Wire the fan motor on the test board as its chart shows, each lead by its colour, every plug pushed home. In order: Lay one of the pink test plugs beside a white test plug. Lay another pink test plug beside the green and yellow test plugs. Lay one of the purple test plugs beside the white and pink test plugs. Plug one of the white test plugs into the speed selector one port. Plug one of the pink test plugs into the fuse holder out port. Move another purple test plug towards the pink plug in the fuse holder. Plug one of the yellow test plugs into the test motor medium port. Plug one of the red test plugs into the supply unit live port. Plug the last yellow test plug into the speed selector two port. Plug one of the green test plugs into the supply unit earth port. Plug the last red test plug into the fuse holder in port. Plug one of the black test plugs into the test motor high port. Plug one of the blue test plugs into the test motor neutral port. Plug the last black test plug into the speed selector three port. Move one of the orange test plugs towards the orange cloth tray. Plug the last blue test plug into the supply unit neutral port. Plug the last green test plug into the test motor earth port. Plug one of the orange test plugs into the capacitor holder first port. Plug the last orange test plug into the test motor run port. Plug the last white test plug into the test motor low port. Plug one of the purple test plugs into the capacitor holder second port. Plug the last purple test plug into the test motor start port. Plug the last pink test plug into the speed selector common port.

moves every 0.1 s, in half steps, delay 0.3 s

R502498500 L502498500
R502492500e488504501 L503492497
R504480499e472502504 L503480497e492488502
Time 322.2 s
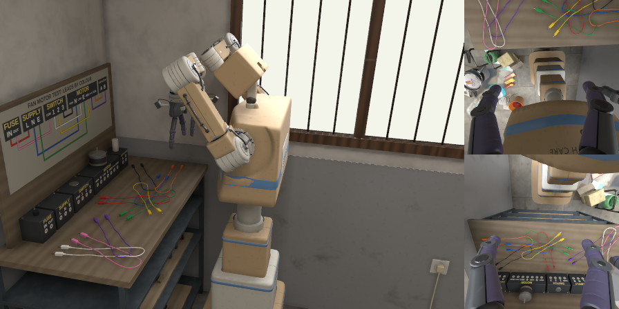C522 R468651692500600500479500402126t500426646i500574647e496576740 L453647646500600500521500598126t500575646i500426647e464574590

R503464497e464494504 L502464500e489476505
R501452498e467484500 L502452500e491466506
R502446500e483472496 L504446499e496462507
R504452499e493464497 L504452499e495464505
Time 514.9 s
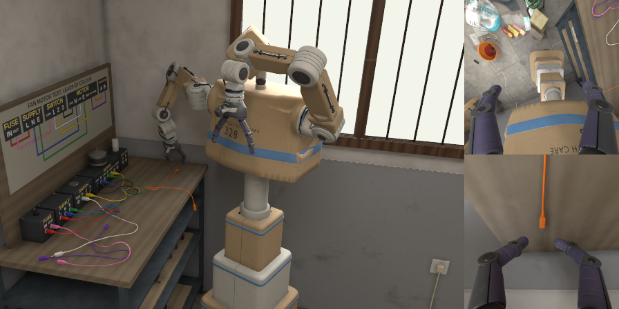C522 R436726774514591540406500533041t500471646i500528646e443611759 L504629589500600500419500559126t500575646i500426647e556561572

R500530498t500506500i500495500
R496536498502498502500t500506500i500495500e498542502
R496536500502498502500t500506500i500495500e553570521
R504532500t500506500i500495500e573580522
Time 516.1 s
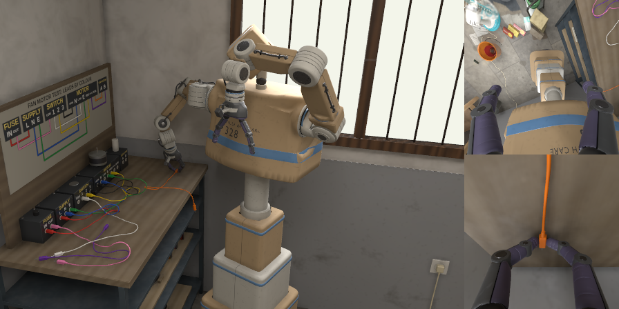C522 R436738773514591540405501531010t500488647i500515647e454630762 L504629589500600500419500559126t500575646i500426647e556561573

Rt500532478i500456466
Ri500455466
Ri500455467
R500496500
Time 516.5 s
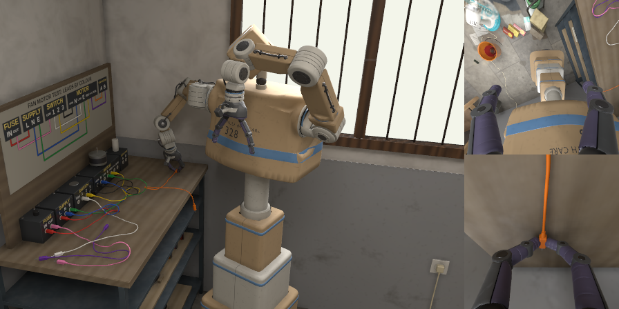C522 R436738774514591540405501531005t500491645i500512646e454630762 L504629589500600500419500559126t500575646i500426647e556561573

R500478500500500502500
R500452500t500529481i500457469
R494428504502492502500t500524486i500463477
R485416511502482502500t500519490i500471484
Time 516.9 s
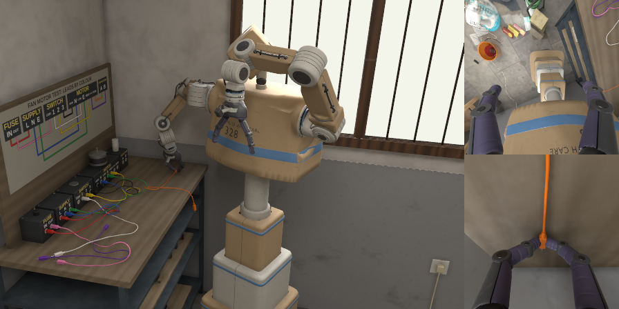C522 R436738774514591540405500531005t500491645i500513646e454629762 L504629589500600500419500559126t500575646i500426647e556561573

R469418520500472500500i500470483
R454426531500466500500t500523487i500465479
R444434535500464500500t500526484i500461474e498438494
R440436536500462500500t500529481i500458470e498442492
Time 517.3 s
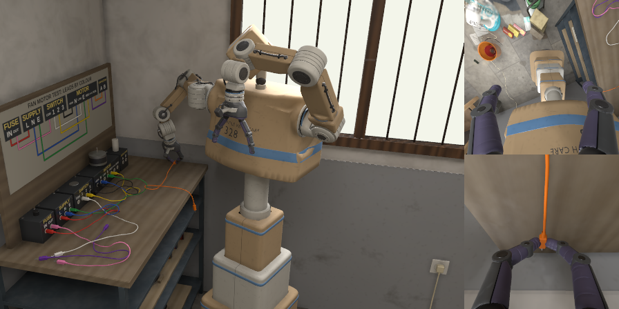C522 R432722775509590542403499522006t500491645i500513646e456615764 L504629589500600500419500559126t500575646i500426647e556561572

R440438536500462500500t500532479i500455466
R442438536502464502500t500530481i500457469
R442438536502462502500t500524486i500463477
R442438538500462500500t500519491i500470484
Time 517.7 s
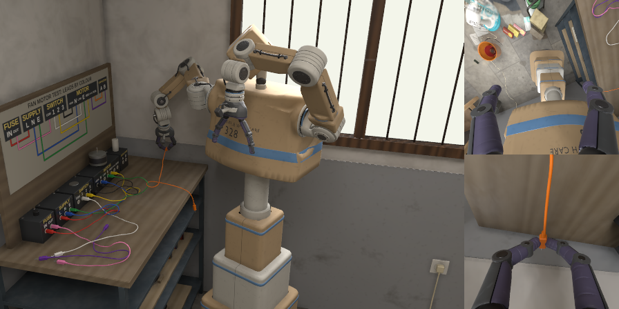C522 R419708783498591542400500495005t500491645i500513646e457603762 L504629589500600500419500559126t500575646i500426647e556561572

R440438540500464500500t500514493i500476488
R442440538502466502500t500515493
R452448529502476502500
R465460520500488502500t500519490i500472484
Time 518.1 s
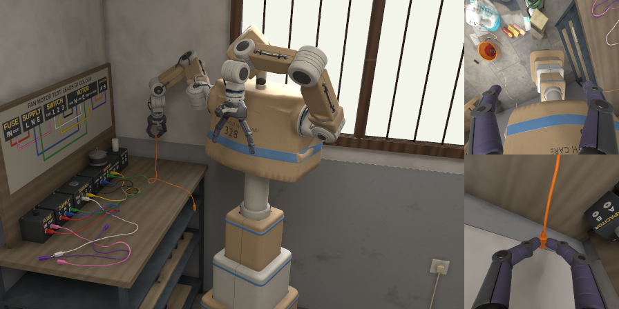C522 R406695791486591540405500468006t500491646i500513646e457596761 L504629589500600500419500559126t500575646i500426647e556561572

R483478511500494502500t500522488i500467481
Rt500525485i500463477
Rt500528482i500460472
Rt500523487i500466479
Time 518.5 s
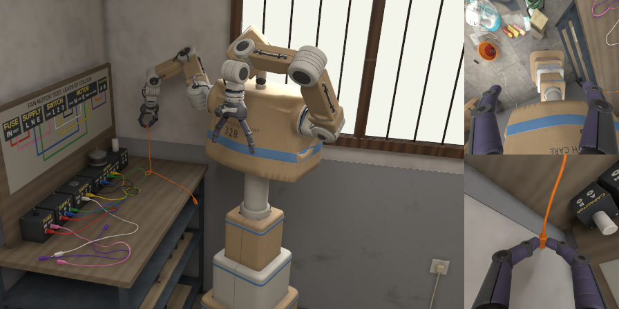C522 R396686797480590538411499454006t500490646i500513646e455593759 L504629589500600500419500559126t500575646i500426647e556561572

Rt500517492i500473486
Rt500515493i500476488
hold
R504498502
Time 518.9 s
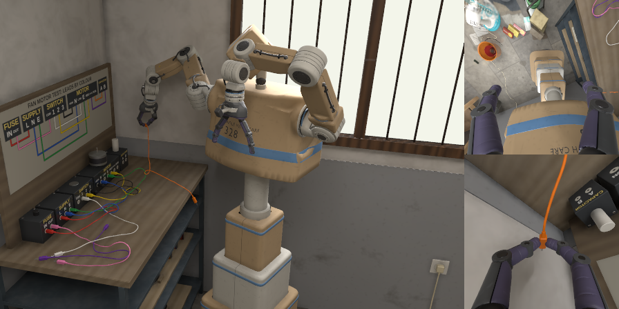C522 R395686797479590538412499453005t500491645i500513646e456593759 L504629589500600500419500559126t500575646i500426647e556561572

hold
hold
hold
hold
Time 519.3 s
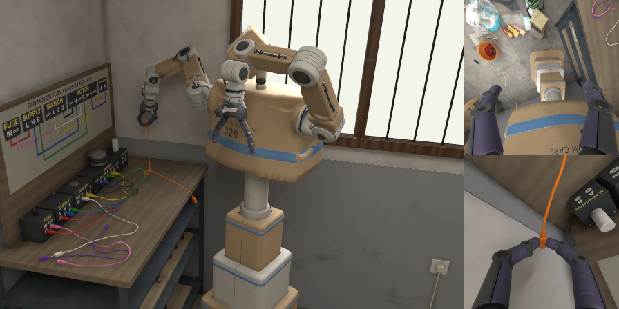C522 R395686797479590538412499453006t500490646i500513646e456593759 L504629589500600500419500559126t500575646i500426647e556561572

R502496500
hold
hold
R502488500
R498476498500498498500
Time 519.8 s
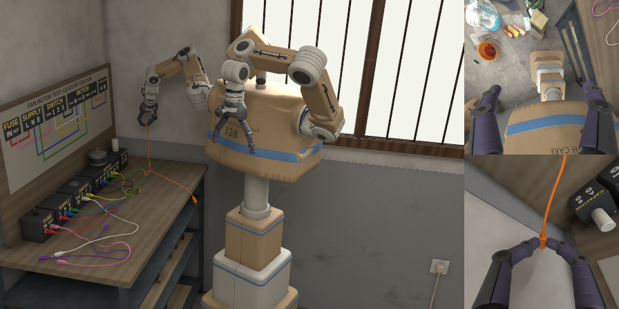C522 R395686797479590538412499453006t500490646i500513646e456593759 L504629589500600500419500559126t500575646i500426647e556561572

R494462498500496498500
R490452499500492500500
R490446499500490500500
R490444499500490500500
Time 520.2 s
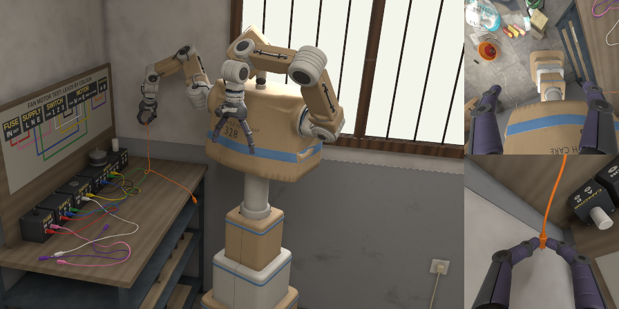C522 R394682797479590538412500452006t500490646i500513646e455591758 L504629589500600500419500559126t500575646i500426647e556561572

R488444501500490500500t500519490i500472484
R488444499500490500500t500522488i500467481
R488442499500490500500t500525485i500463476
R490444501500490502500t500528483i500460472
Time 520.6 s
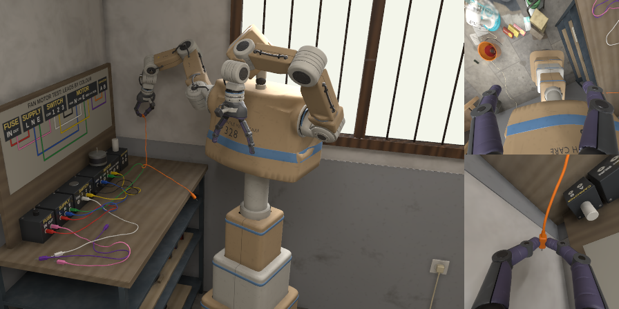C522 R391670797477590536416500445006t500490646i500513646e456585756 L504629589500600500419500559126t500575646i500426647e556561572

R492450500500492502500t500531480i500456468
R494462500t500532479i500455465
R496476500
Rt500531479
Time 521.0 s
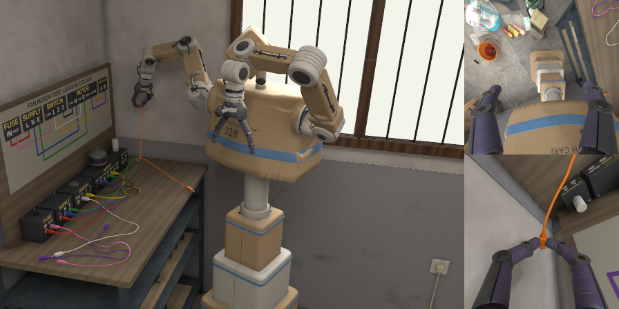C522 R388659796474590534420500439005t500491645i500513646e456579753 L504629589500600500419500559126t500575646i500426647e556561572

hold
Rt500526484i500460473
Rt500520489i500467481
Rt500515493i500475487
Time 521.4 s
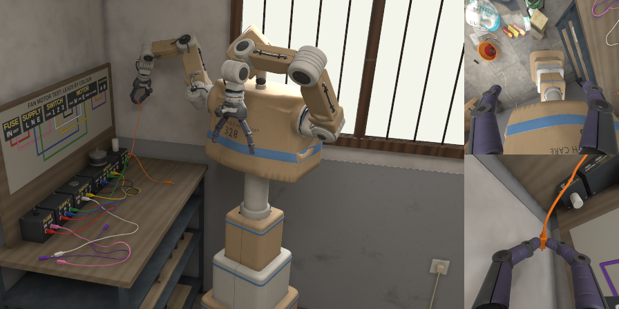C522 R387656796474590534421500439005t500491645i500513646e455578752 L504629589500600500419500559126t500575646i500426647e556561572

R510512499500498500500t500514493i500476488
R520538497500494500500t500515493
R530558496500488500500
R534570496500482500500e527526520
R536578494500476500500e512506505
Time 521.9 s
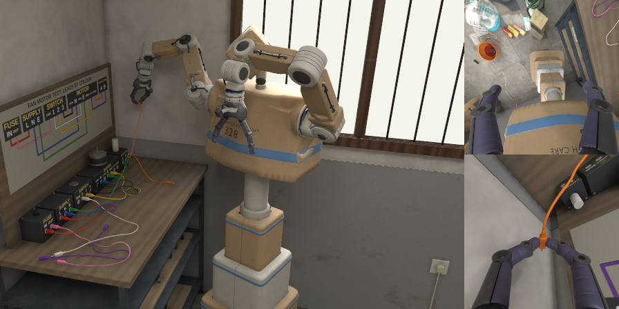C522 R388659796474590534421500438006t500490646i500513646e457580753 L504629589500600500419500559126t500575646i500426647e556561572

R542588493500472500500t500519490i500472484e508508506
R548596491500470500500t500522488i500467481e517532519
R548606491498468500500t500525485i500463476e524554529
R541606489498466500500t500528483i500460472
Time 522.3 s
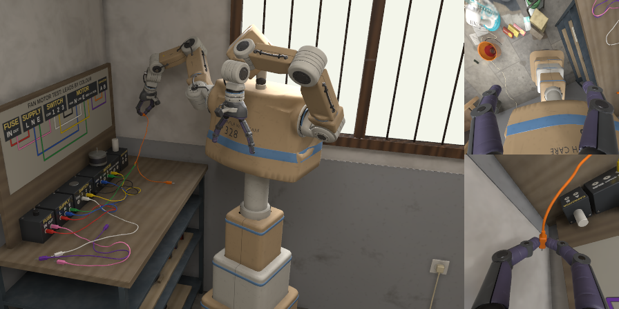C522 R395675795469590530432501427006t500490646i500513646e461583756 L504629589500600500419500559126t500575646i500426647e556561572

R519602475500466500500t500531480i500456467
R487592459502468500500t500532479i500455465
R457578445500468500500
R434558438500468500500t500531479
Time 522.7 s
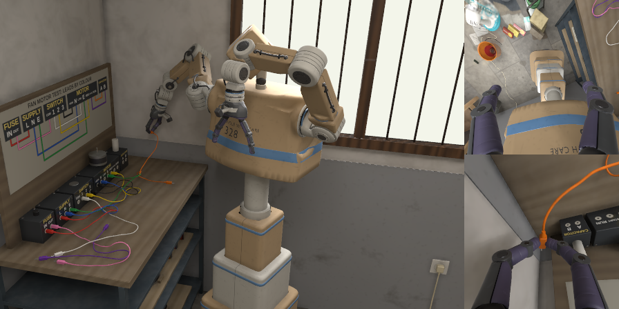C522 R404699793463591520452500413005t500491645i500512646e465597762 L504629589500600500419500559126t500575646i500426647e556561572

R422560441500474500500
R425564454500482500500
R442560475500490500500
R462550494e463562486
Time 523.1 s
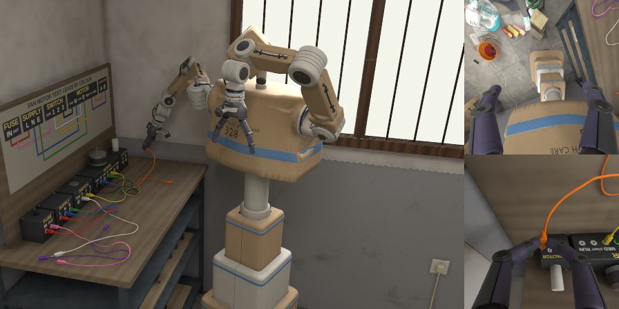C522 R392716780459590511474500403005t500491645i500513646e453610763 L504629589500600500419500559126t500575646i500426647e556561572

R482528501
hold
R504496500t500529481i500456467
Rt500524486i500462475
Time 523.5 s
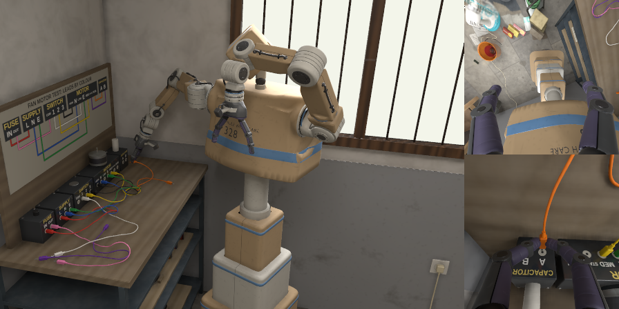C522 R380729776458591508481500402005t500491645i500513646e444622760 L504629589500600500419500559126t500575646i500426647e556561572

Rt500519491i500469483
Rt500514494i500476488
hold
R498496502500500502500t500515493
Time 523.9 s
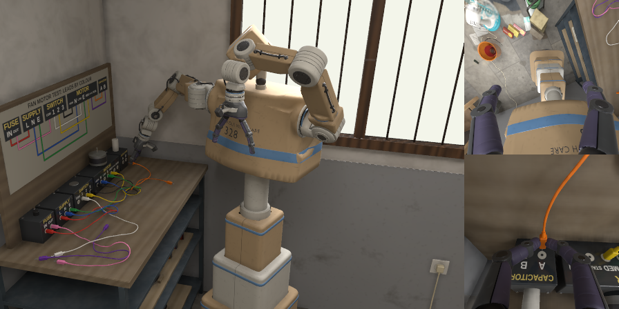C522 R380730776458591508480500402005t500491645i500513646e444622760 L504629589500600500419500559126t500575646i500426647e556561572

R486496503502500504500e498516498
R476496503e500530498
R474496504e494528494
R478498503e490524493
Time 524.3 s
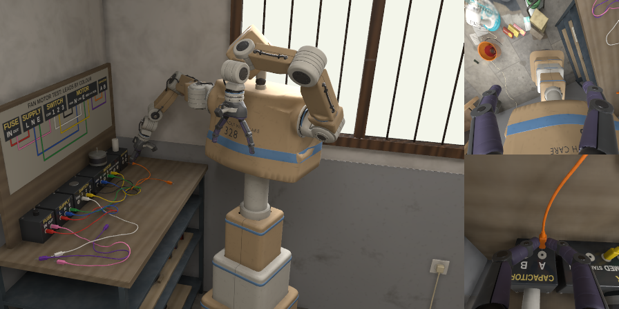C522 R379730776458590509480500402006t500490646i500512646e444624760 L504629589500600500419500559126t500575646i500426647e556561572

R484498503e494516492
R486496501500502502500t500519490i500472485e494518496
R488498501t500523488i500467481e496516496
R486498503t500525485i500463477e494512494
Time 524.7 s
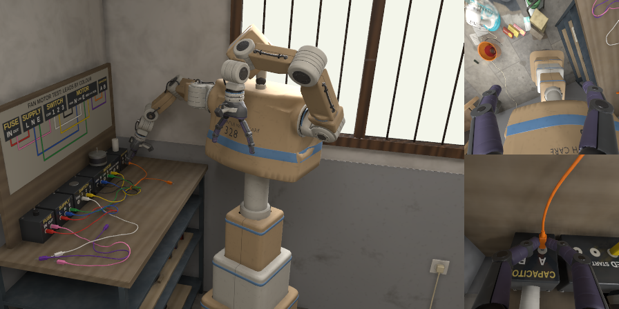C522 R374730777457590509480500402006t500490646i500512646e444628759 L504629589500600500419500559126t500575646i500426647e556561572

R484498501t500528483i500460473e492512494
R478498501t500530480i500456468e490514493
R472498502t500531479i500455465e485516491
R470498502t500532479i500455467e483512489
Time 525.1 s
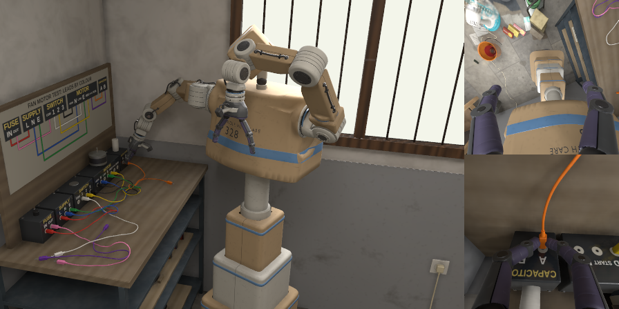C522 R373730777458590509480500402005t500491645i500513646e444631759 L504629589500600500419500559126t500575646i500426647e556561573

R474500502t500531479e487508491
Re492508494
hold
hold
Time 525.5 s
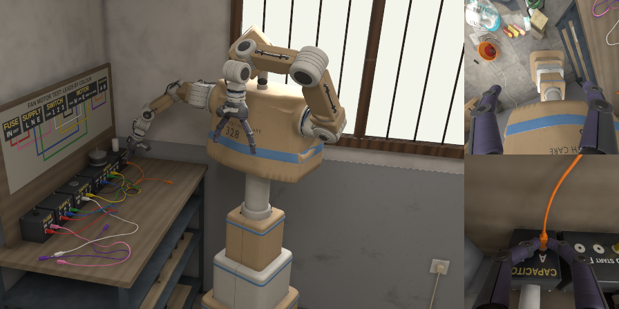C522 R372730777458590509480500402005t500492645i500513645e442632758 L505629589500600500419500559126t500575646i500426647e556561572

R494500500
R506498500
R506498500
R506498500
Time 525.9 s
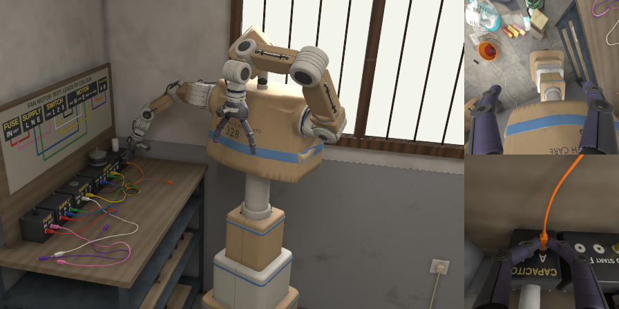C522 R372730777458590509480501402005t500492645i500513646e443632758 L505629589500600500419500559126t500575646i500426647e556561573

hold
hold
R504496500498500500500t500524485i500463477
Rt500509496i500486495
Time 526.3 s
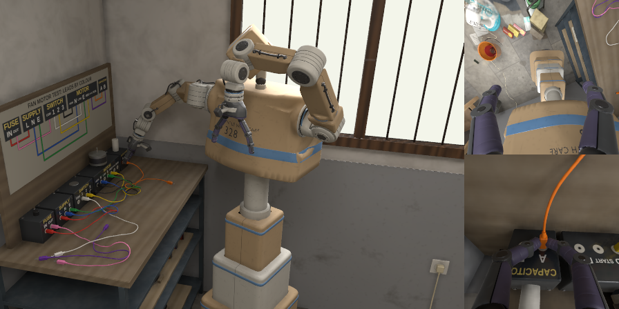C522 R372730777457590509480500402005t500492645i500513646e445631759 L504629589500600500419500559126t500575646i500426647e556561572

Rt500499500i500501500
R508492500t500497500i500503500
R518472497t500496500i500504500
R534450492500496502500t500482500i500515500
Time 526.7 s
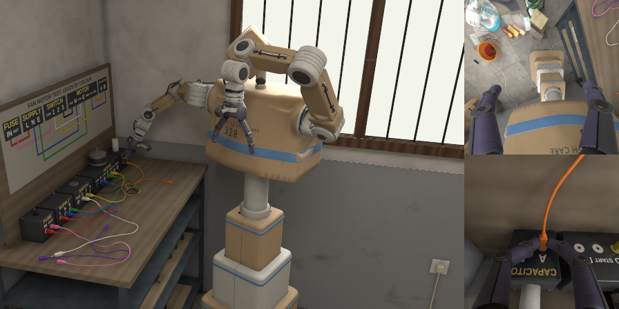C522 R372730777457590508480499402007t500491645i500514646e445631759 L504629589500600500419500559126t500575646i500426647e556561572

R559444478500482500500i500513500
R574452465500464498500t500488501i500508500
R572472464500438498500
R562490466500416496500
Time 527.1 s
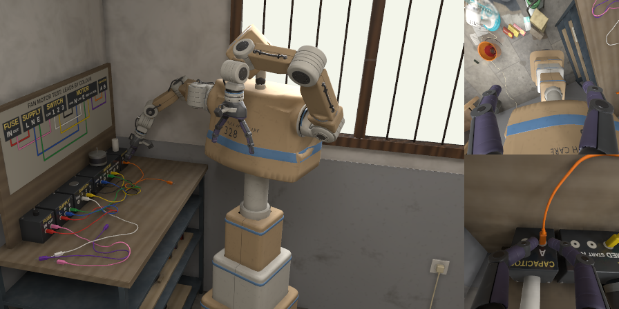C522 R377723776456590508483500402028t500479645i500523647e454623763 L504629589500600500419500559126t500575646i500426647e556561572

R556500469500406494500
R554502467502404494500
R556500465502404496500
R556498465502408498500
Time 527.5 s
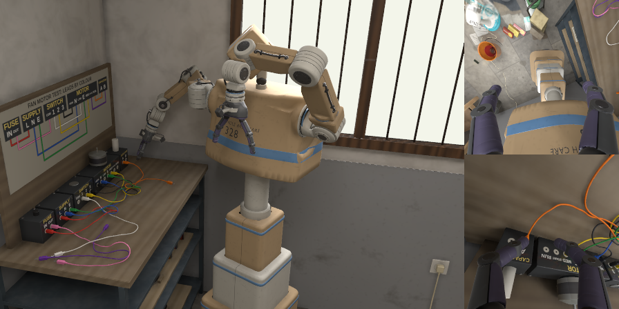C522 R392718768461591487532501405040t500471646i500528647e458614764 L504629589500600500419500559126t500575646i500426647e556561572

R554498465504408498500
R554500465506406498500
R552502465506406500500
R552502463506408500500
